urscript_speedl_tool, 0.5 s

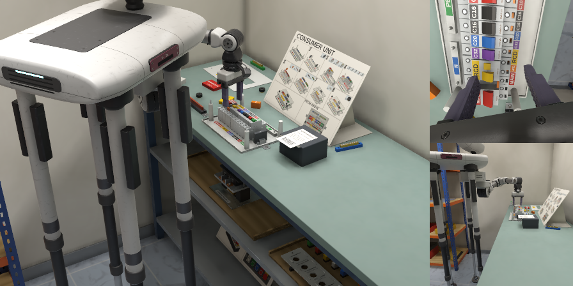R 38 961 1976, -1 100 -1, -69 -1 -73, 61. Base. Camera 1077, -1 50 87, 100 3 0

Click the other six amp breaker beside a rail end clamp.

speedl(in_tool([-0.266, -0.029, -0.012, -0.04, -0.03, -0.79]), a=5)
rq_move(113)
set_base([0.000, 0.000, 0.000])
